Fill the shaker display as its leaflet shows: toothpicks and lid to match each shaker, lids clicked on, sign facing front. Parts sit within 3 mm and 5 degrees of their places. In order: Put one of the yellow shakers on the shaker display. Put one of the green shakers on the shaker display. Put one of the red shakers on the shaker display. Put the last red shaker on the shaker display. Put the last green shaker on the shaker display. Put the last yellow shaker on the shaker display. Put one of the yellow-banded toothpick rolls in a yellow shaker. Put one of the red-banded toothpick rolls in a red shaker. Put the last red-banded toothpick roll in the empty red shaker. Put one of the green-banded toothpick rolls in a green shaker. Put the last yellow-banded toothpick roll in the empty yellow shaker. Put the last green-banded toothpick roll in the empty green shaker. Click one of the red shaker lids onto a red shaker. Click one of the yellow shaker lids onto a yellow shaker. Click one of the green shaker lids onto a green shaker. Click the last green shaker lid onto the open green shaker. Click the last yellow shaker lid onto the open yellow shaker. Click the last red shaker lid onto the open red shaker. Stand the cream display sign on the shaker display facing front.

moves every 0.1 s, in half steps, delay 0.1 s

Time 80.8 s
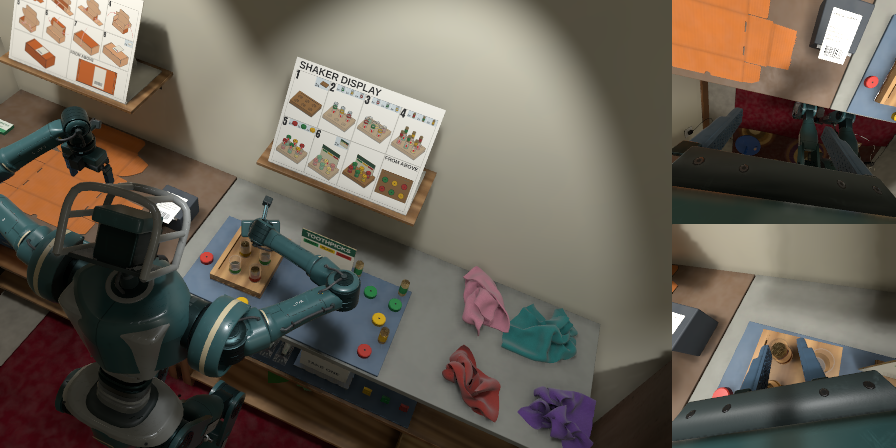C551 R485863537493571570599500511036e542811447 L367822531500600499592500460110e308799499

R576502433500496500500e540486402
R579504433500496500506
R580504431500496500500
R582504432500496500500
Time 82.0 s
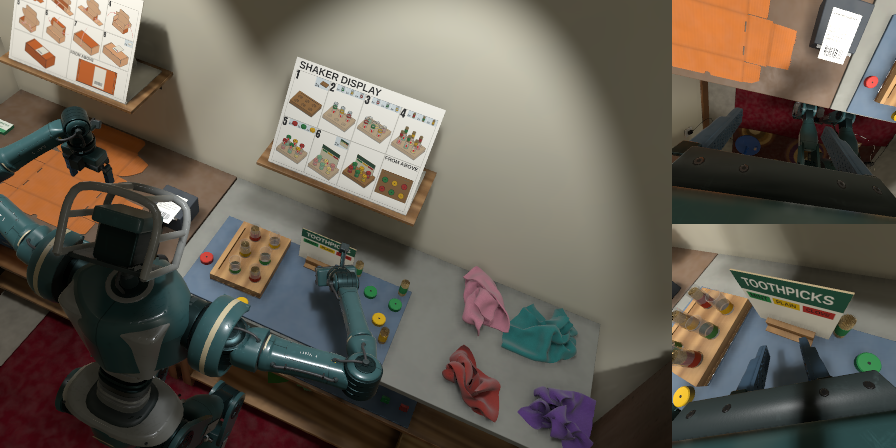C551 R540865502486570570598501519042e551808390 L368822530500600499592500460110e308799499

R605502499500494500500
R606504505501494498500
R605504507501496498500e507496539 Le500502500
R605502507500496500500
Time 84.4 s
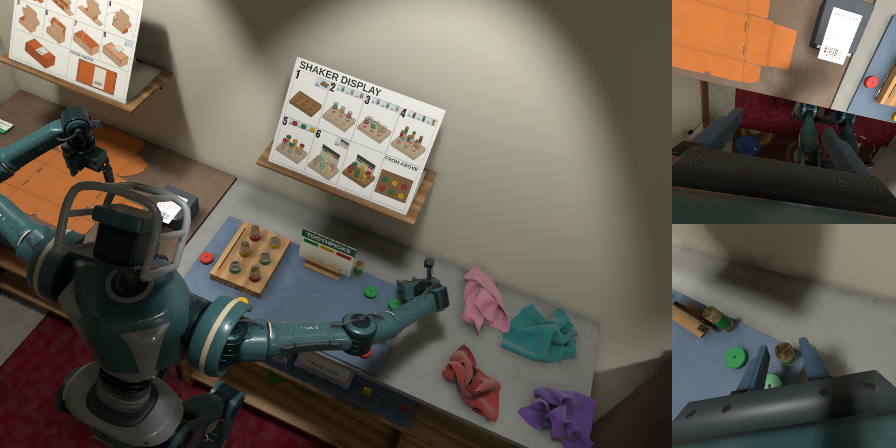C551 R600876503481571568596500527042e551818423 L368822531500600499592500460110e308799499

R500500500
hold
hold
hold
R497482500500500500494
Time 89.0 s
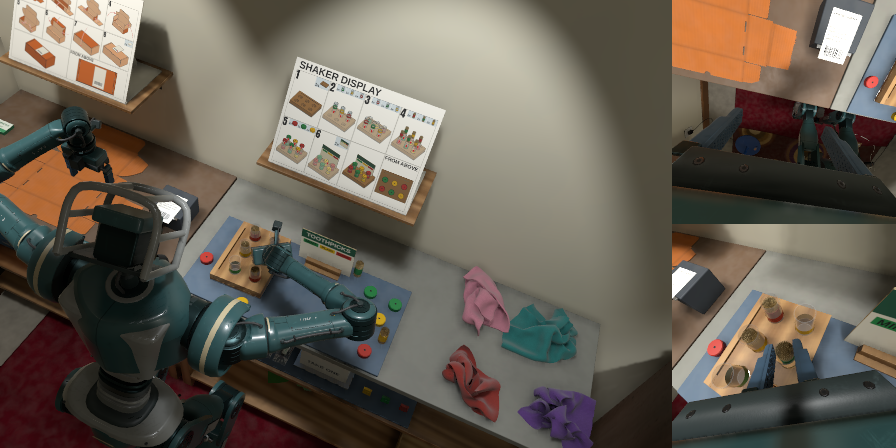C551 R490867519480571568596500527025e551809428 L368822531500600499592500460110e308799499

hold
R500500500500502500514
R500500500500502500511
hold
hold
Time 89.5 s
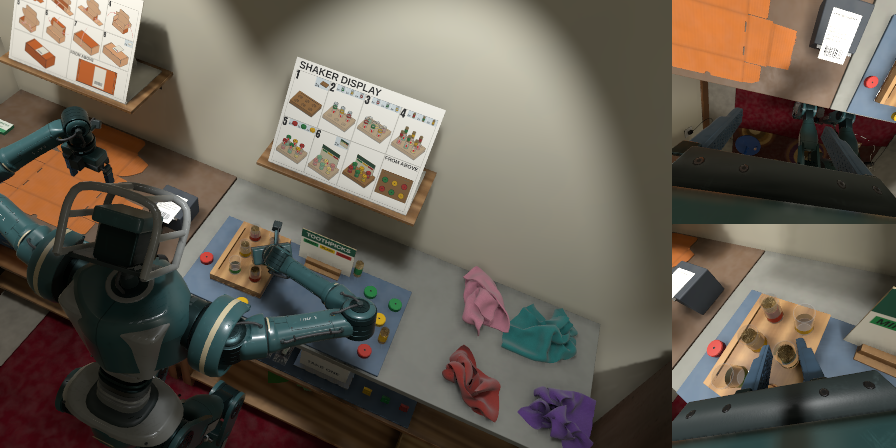C551 R490867519481571568596500527036e550810428 L368822531500600499592500460110e308799499

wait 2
R501486498
R507474495
R522476485
R541488474
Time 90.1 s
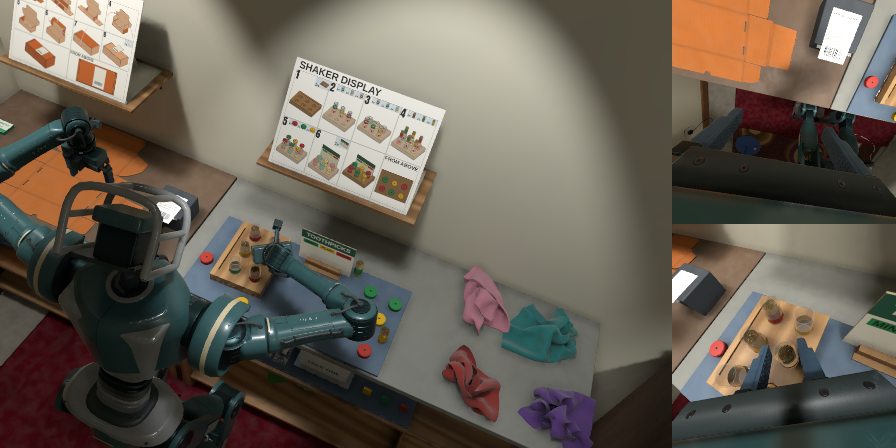C551 R490865518481571568596500527036e551808427 L368822531500600499592500460110e308799499

R561496462
R574500452
R584502446
R589504443500498500506
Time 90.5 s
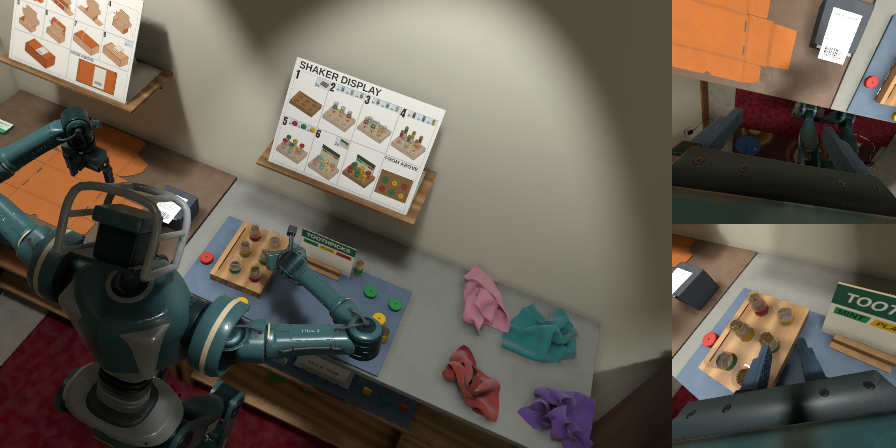C551 R502863510481571568596500526036e553807411 L368822531500600499592500460110e308799499

R589504443
R589506443
R589506443
R589504443
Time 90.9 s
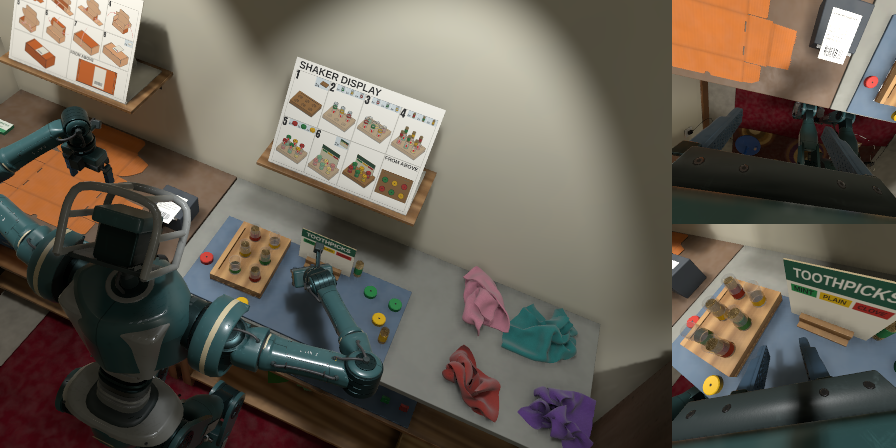C551 R522864498481570568596500527042e551808389 L368822531500600499592500460110e308799499

R587504442
R589504443
R589504443e478512454 Le499500502
R588506444e480514461
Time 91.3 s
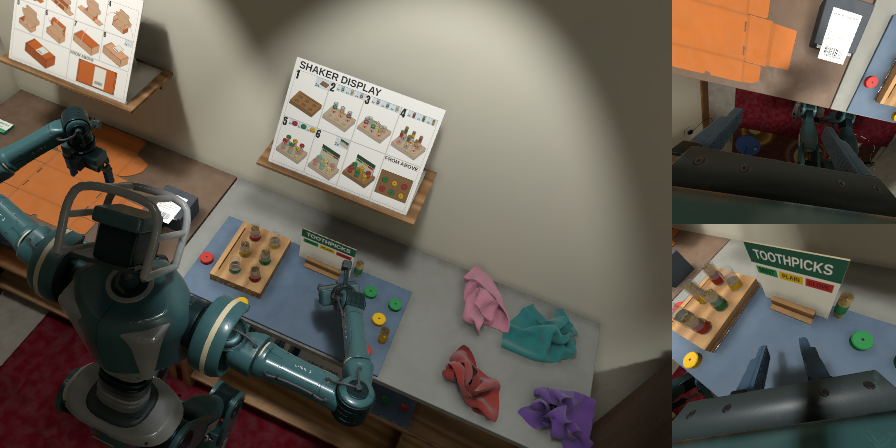C551 R541865486481571568596500527042e546809375 L368822531500600499592500460110e308799499

R588504444e482514471
R589506443
R590504444
R588506444
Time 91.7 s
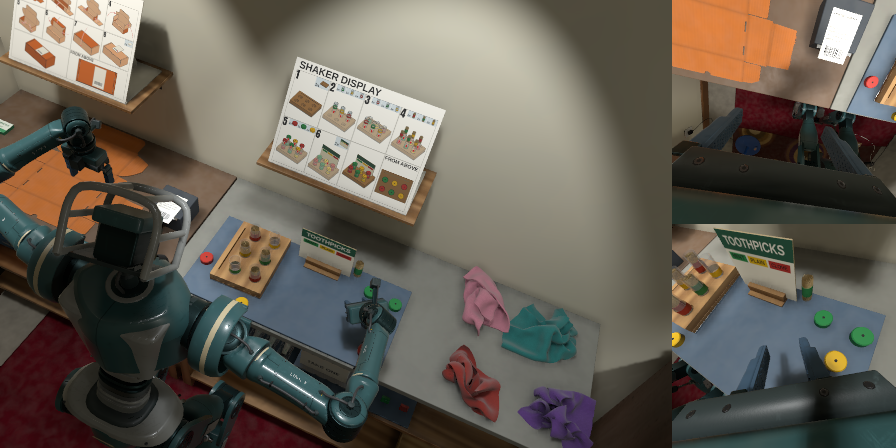C551 R560866473481571568596500527042e542811368 L368822531500600499592500460110e308799499

R577506451500500500500
R565508460
R548512472
R531514481
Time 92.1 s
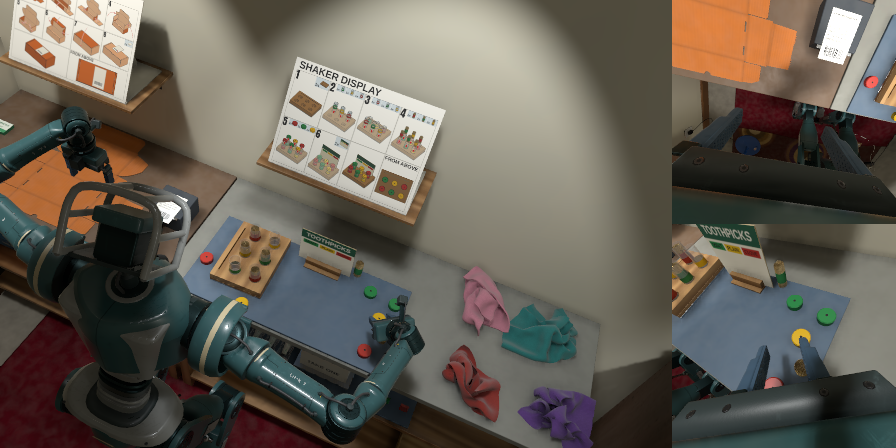C551 R577867462481571568596500527042e541812368 L368822531500600499592500460110e308799499

R516510490
hold
R500500500
hold
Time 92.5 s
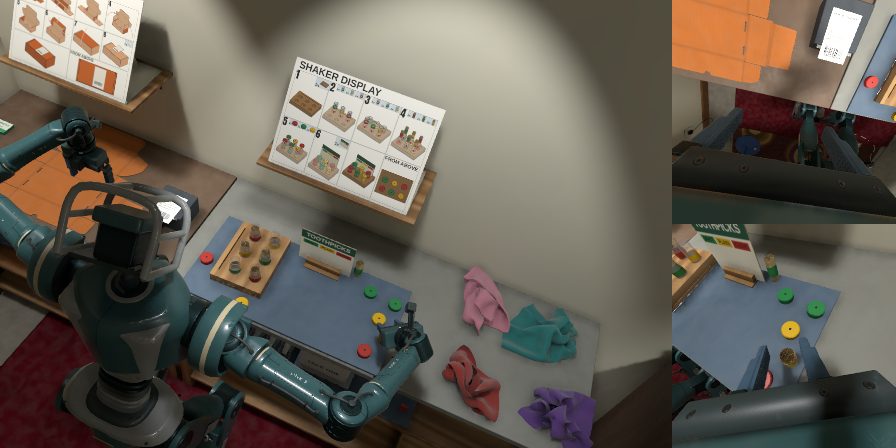C551 R581869460481571568596500527042e542811369 L368822531500600499592500460110e308799499

R500502500
R500510500
R501520498
R501528498
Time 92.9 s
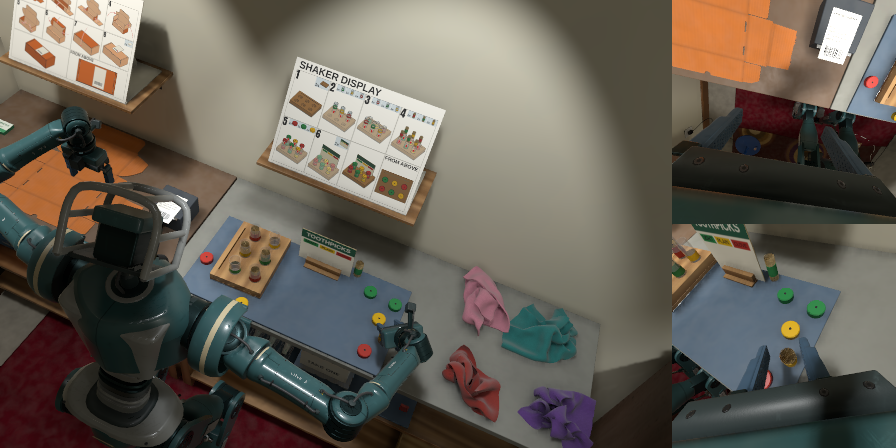C551 R581870460481571568596500527042e542811369 L368822531500600499592500460110e308799499

R500530500
R500524500
R502512501
R500504500
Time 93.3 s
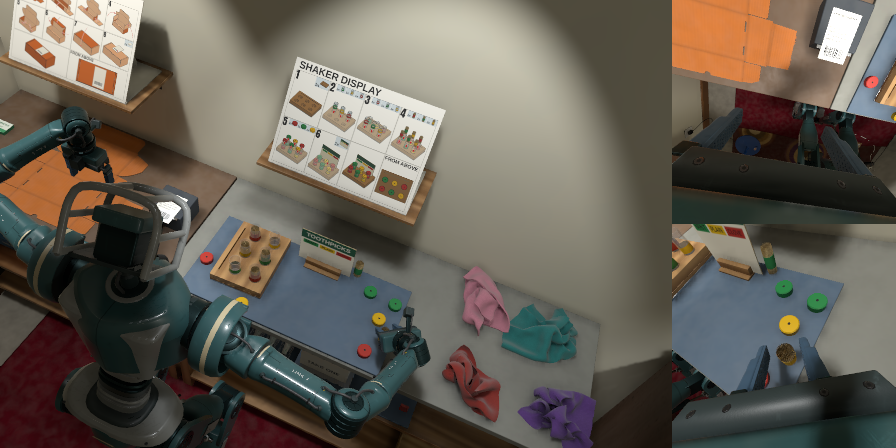C551 R582875460481571568596500527042e543811370 L368822531500600499592500460110e308799499

hold
R500500500500500500478
hold
hold
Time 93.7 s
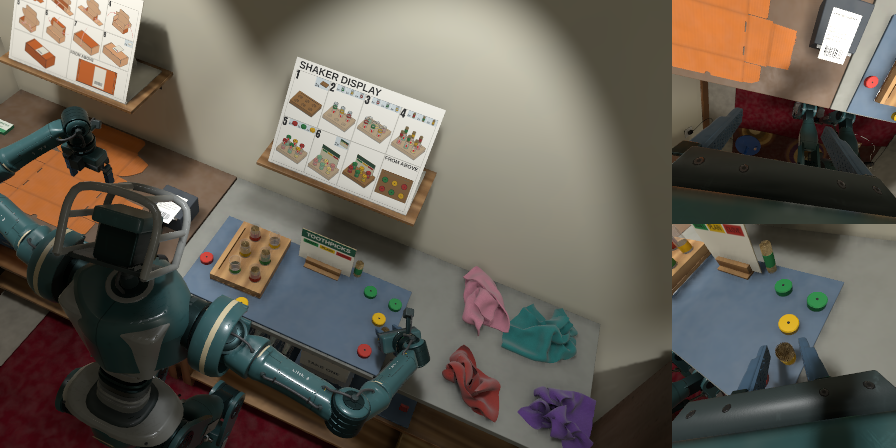C551 R582876460481571568596500527036e543811371 L368822531500600499592500460110e308799499

hold
hold
hold
R500500500500500500493
R500500500500500500504
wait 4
R499482502
R492462507e492508488
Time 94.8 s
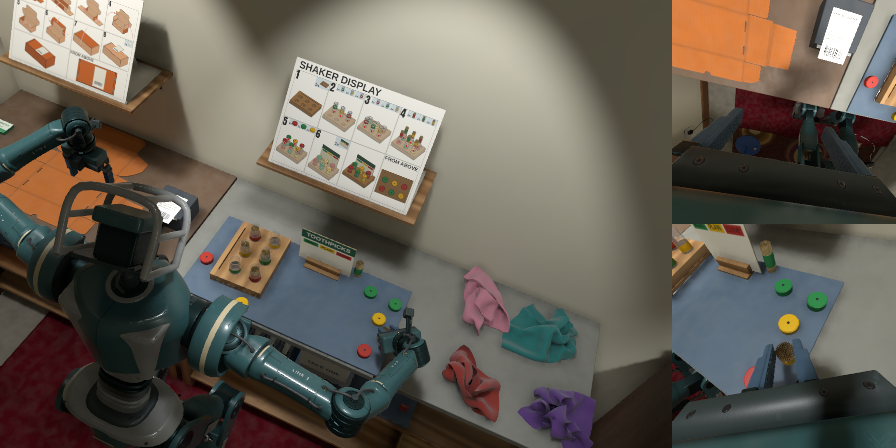C551 R582876460481571568596500527025e543811371 L368822531500600499592500460110e308799499

R474456520500502500500 L500500500
R457460538
R439468554500504500500
R426472564500504500500
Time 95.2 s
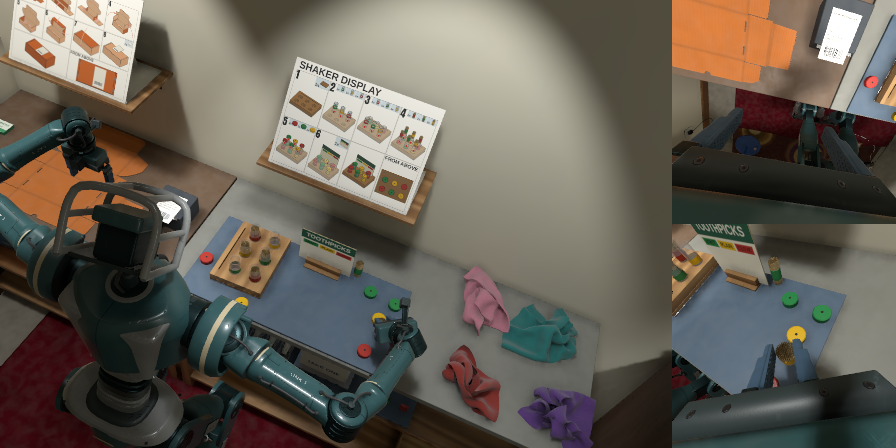C551 R577868464482571568597500526025e542812368 L368822530500600499592500460110e308799499

R420478569500504500500
R417482572500504500500
R417482572502506501500
R420482572502506501500
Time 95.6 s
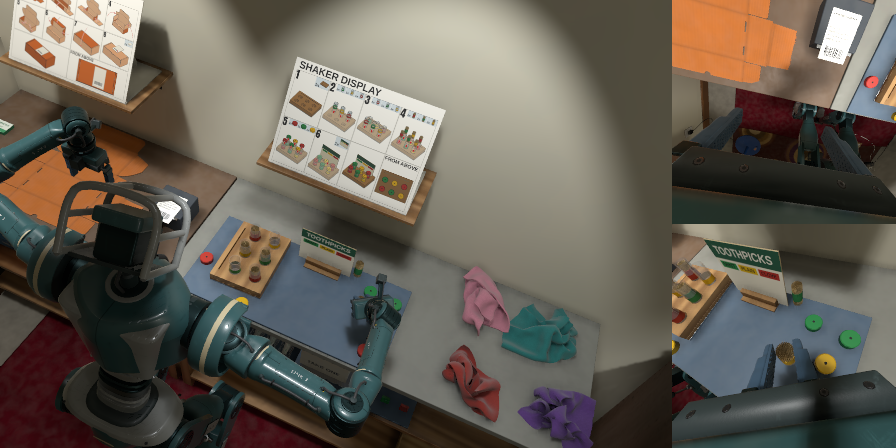C551 R560863479484571569597500523025e544810371 L368822531500600499592500460110e308799499

R420482572500504500500
R420484572500504500500
R418482570500506500500
R417482572499506502500
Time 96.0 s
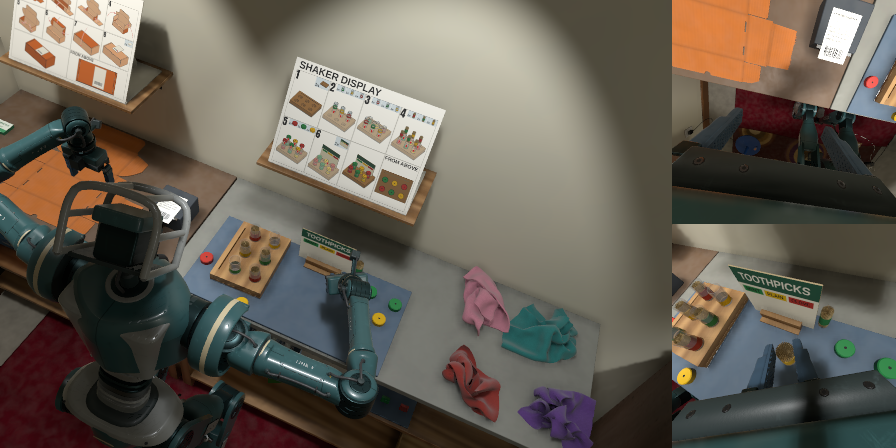C551 R545859493486571569598499520025e548808382 L368822531499600499592500460110e308799499

R420482572499506502500e520484587 Le500502500
R421484570500506500500e514480595
R420482572500506500500e507478603
R420482572502506501500
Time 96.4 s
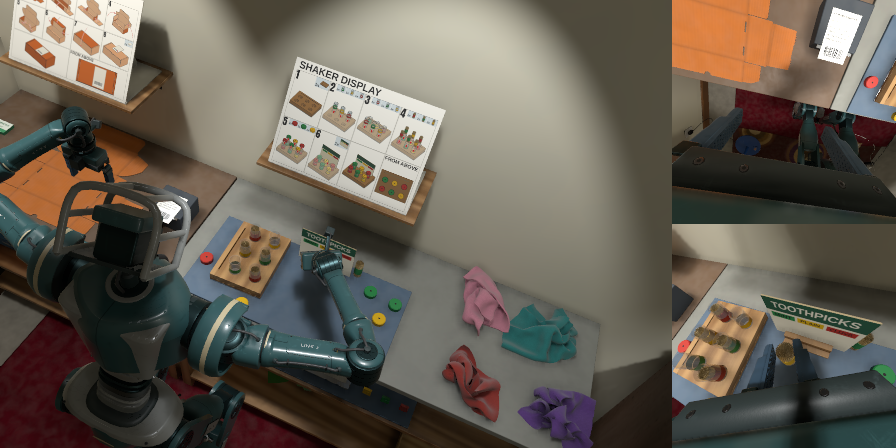C551 R525855510489571570599500516025e553804400 L368822531499600499592500460110e308799499

R420482572502506501500
R420484569
R426486564500504500500
R438490555500504500500e476488585
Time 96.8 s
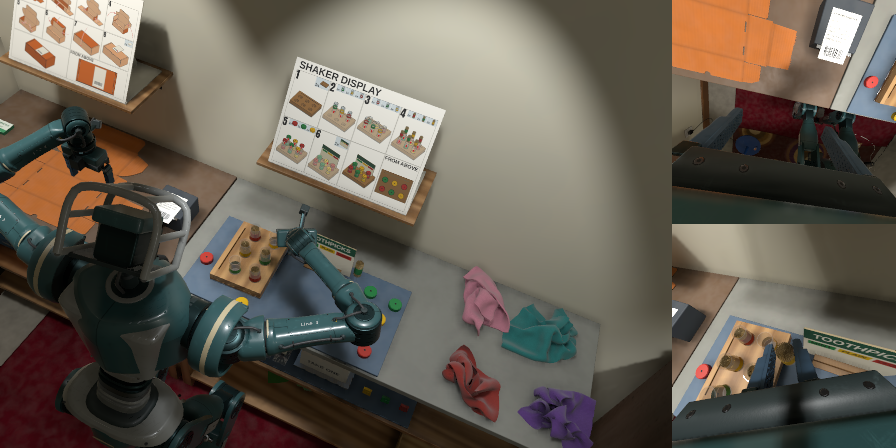C551 R507852525491571570599500512025e551801423 L368822531499600499592500460110e308800500

R455498541e477492564
R472504526500502500500e486496537
R486504512 Le500500500
hold
